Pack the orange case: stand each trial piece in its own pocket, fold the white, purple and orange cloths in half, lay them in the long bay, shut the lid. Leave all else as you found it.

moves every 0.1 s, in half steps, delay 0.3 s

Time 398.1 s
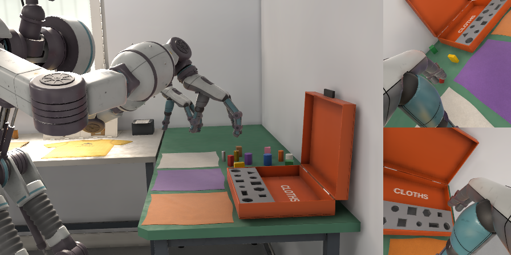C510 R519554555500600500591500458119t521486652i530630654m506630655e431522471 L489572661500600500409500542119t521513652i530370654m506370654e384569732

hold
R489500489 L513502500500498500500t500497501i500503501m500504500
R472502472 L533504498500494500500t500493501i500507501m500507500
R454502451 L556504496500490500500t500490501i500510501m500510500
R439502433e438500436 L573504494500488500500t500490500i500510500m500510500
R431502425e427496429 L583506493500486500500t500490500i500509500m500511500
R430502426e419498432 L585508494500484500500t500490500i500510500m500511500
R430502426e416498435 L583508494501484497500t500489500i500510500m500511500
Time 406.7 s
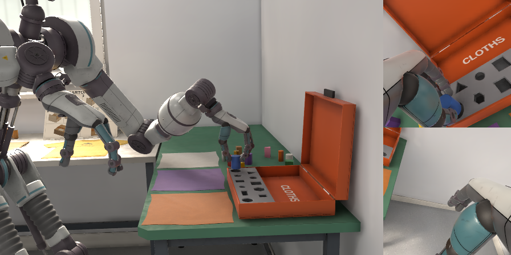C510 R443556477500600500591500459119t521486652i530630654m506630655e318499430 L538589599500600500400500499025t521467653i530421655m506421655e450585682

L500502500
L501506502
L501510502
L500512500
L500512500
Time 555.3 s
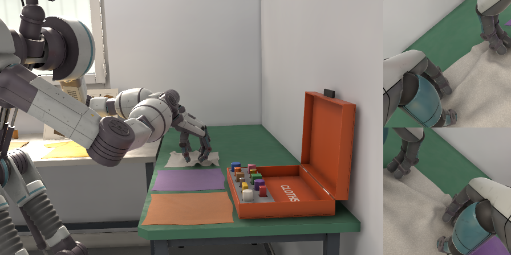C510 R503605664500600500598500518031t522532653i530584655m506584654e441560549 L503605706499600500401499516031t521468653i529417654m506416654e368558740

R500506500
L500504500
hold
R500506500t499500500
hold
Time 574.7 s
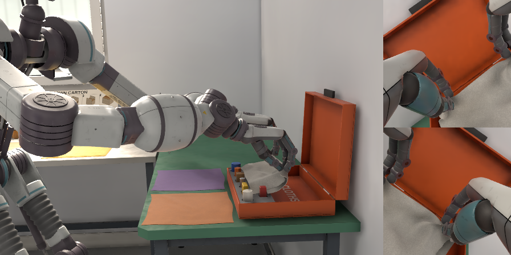C510 R565583541539592508590461517000t523560651i530578654m506571654e425532469 L566583585539592493409539515000t523447653i530426654m505436655e465567693

R521520499500500496500 L522524500499500496500e499502496
R522520500 L522522502e500504494
R522526500 L519526499499500498500e499506492
R523522500 L523522500
R524522502 L524522502
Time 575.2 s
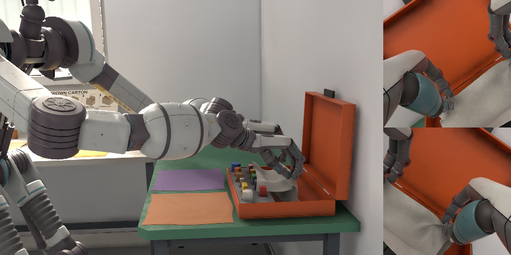C510 R571589541541591508589458517000t523560651i530578654m506571654e428535474 L572589585541591493410542515000t523447653i530426654m505436655e465568691

R524522502 L524522502
R525520499 L524520502
R526520501 L524520502
R524520502 L526520501
R523520500 L525518499
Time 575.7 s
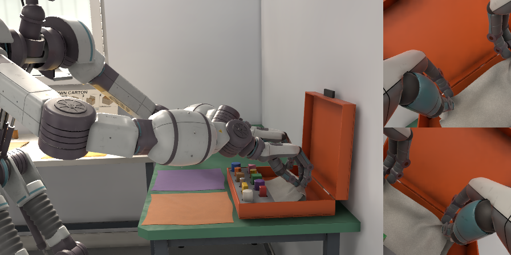C510 R578595541541591508589458517000t523560651i530578654m506571654e432537480 L578595585541591493411542515000t523447653i530426654m505436655e465569688

R523518500 L522518500
R519516499 L518516502
R513512501 L513512501
R508508499 L511508500
R504504500
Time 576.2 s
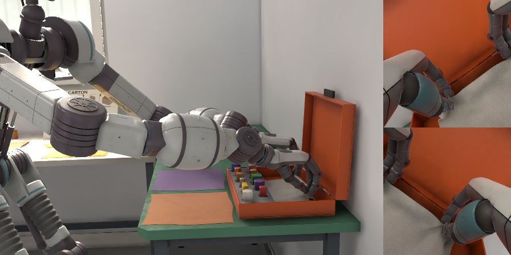C510 R584601542541591508589458517000t523560651i530578654m506571654e436537487 L584600585541591493411542515000t523447653i530426654m505436655e466570685

hold
hold
R500500500
hold
hold
hold
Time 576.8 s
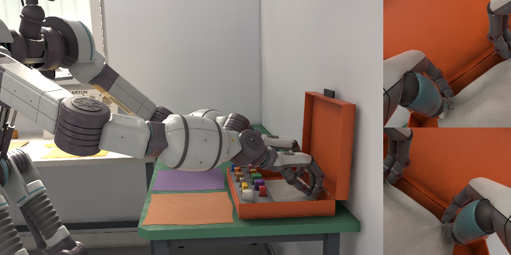C510 R586602542541591508589458517000t523560651i530578654m506571654e438537489 L586602585542591493411542515000t523447653i530426654m505436655e467570684

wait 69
R498492501 L497492499
R496482500499502503500 L496482500501500502500
R493468498 L494470500501500504500
R491460499500500504500 L491460499500500506500e516480509
R489456500498498507500e505454474 L489456500500500506500e517478511
R489452500498500507500e506452476 L489452500502500506500e516478509
R487452500500500506500e502458478 L487454500502500506500
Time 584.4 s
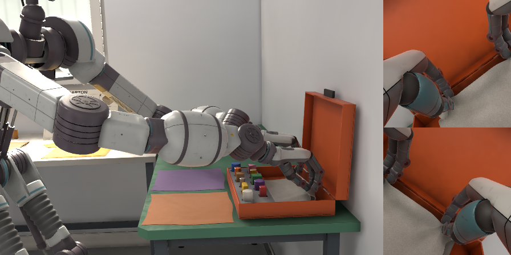C510 R584598542540591507590459516000t523560651i530577654m506571653e437536488 L585597585540591493410541515000t523447653i530426654m505436655e468569684

R485454499500500506500e500460478 L487452499500500506500
R484454497498500507500 L485452499500500506500
R483454500 L485452499500500506500
R481454501498500507500 L483454500502500506500
R480454499498500507500 L482454498502500506500
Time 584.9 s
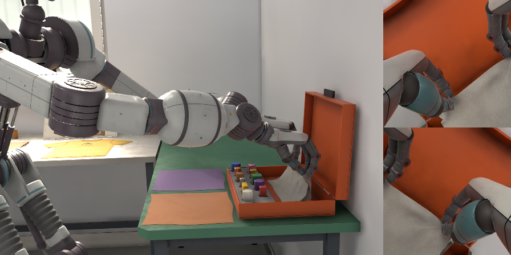C510 R580584541535593506592465517000t523560651i530577653m506571653e438523480 L581584585535593494408535515000t523447653i530426654m505436655e472563687

R483452500500500506500 L480454499500500506500
R479456501500498506500e497464482 L478456498500500506500
R478456500498498507500e497460480 L478456500502500506500
R476456498498500507500e495464481 L478456500502500506500e516480503
R474460499e493470481 L474458499501500508500
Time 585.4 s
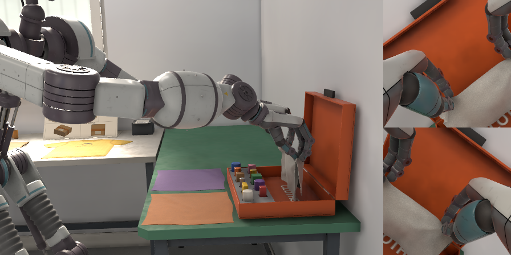C510 R576573542531595506593469517000t523561650i530576653m506571653e437517476 L576573585531595495406531515000t523447653i530426654m505436655e474560687

R472458500500500504500 L472460500500500506500
R467466497498500507500 L468464499500500506500
R461470500498500507500 L463470499502500506500
R460474500498500507500 L459476498502500506500
R457480499 L457482499502500506500
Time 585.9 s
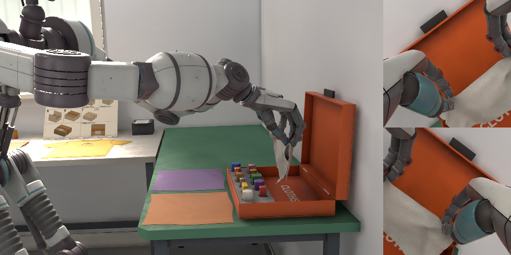C510 R569562541526596505595473518000t523561650i530576653m506571653e435508471 L569562585526596495405527516000t523447653i530426654m505436655e477556688

R453488500500500504500 L454488498500500506500
R452494499500500504500e478488474 L452492497
R452498499500498506500 L451496499501500504500
R451498499 L452498499502500506500
R451500499500500504500 L452500499e496500508
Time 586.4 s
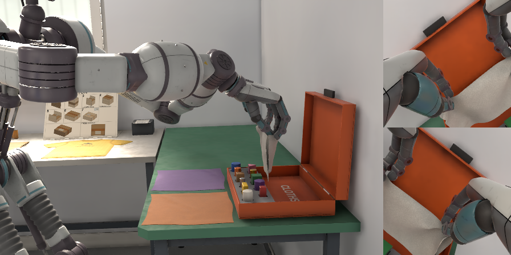C510 R557557541522597504596477518000t523561650i530576653m506571653e430505464 L557557585522598496404522516000t523447653i530426654m505436655e477555689

R452500499500500504500 L452500499501500504500e496500508
R457500499500500504500 L457500499501500504500e496502506
R463498499500500504500 L463502499
R472498500 L472500500501500504500
R481500501499500503500 L481500501
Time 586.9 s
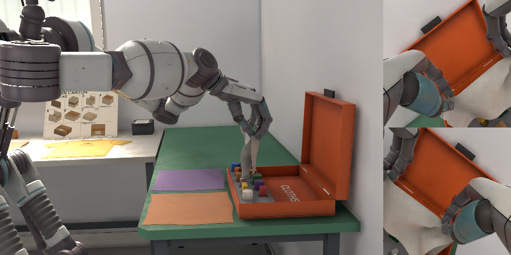C510 R544557541519598504596481518000t523561650i530576653m506571653e423503458 L544556585519598497403519516000t523447653i530426654m505436655e476556691

R491502499 L491500499
hold
hold
hold
hold
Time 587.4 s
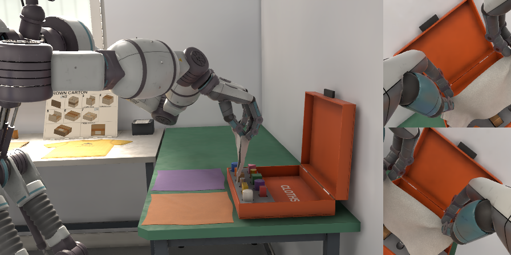C510 R538556541518598503597482518000t523561650i530576653m506571653e420503455 L538556585517598497403518516000t523447653i530426654m505436655e475557692

hold
hold
hold
hold
hold
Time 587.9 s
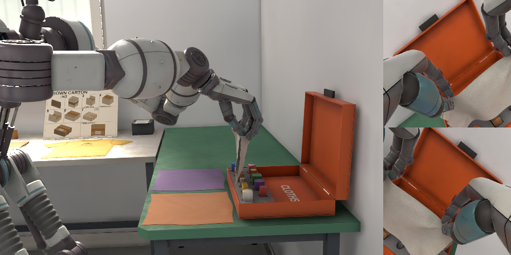C510 R538556541517598503597482518000t523561650i530576653m506571654e420503455 L539556585517598497403517516000t523447653i530426654m505436655e475557691

hold
hold
hold
hold
hold
